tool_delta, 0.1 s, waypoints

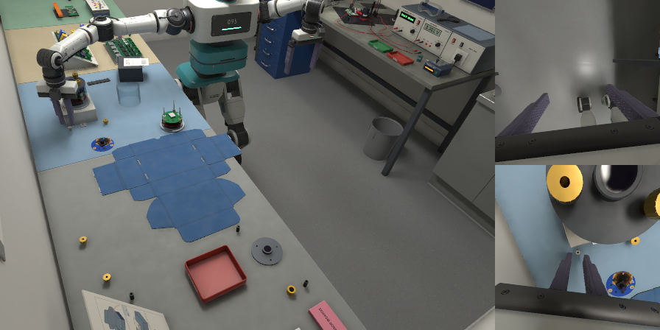R -603 895 1131, 0 100 0, 99 0 10, 25. L 310 713 1409, 0 100 0, -86 0 -51, 128. Base. Camera 948, 8 68 73, 99 -11 0

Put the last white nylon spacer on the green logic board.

R500500506500500507500 L500499500 B500500500
